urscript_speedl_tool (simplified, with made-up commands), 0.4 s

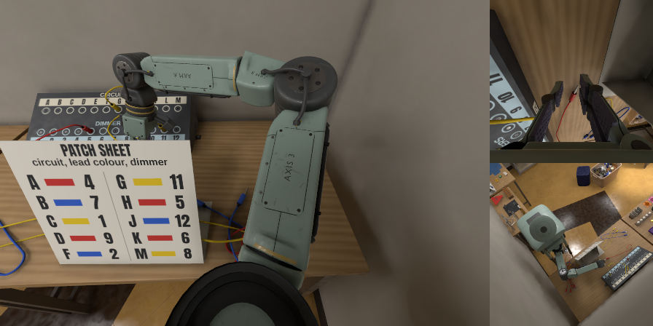R -301 398 399, -25 96 -15, 0 -15 -99, 29. Base. Head -2 47. Camera 1313, 0 73 68, 100 0 0

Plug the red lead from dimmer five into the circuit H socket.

speedl(in_tool([-0.063, 0.059, -0.002, -0.25, 0.53, -0.37]), a=5)
rq_move(194)
set_base([0.000, 0.000, 0.000])
set_head([0.00, 0.00])
